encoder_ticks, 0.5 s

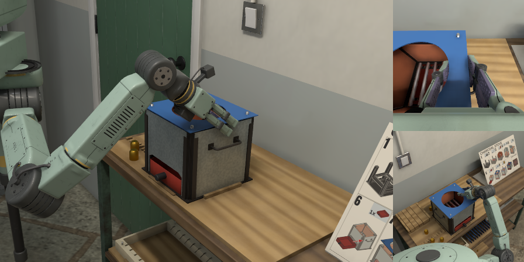R joints 70 74 -46 104 -89 86 -8, 768 -139 194, 62 46 -63, 59 -81 -1, 37. Torso joints 605. Base. Camera 691 -1162 600, 1 92 -39, 100 0 4
2849,2885,1526,3236,1038,3024,1952,37,605,0,0,2048

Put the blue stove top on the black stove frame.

2850,2881,1523,3239,1035,3022,1951,48,605,0,0,2048
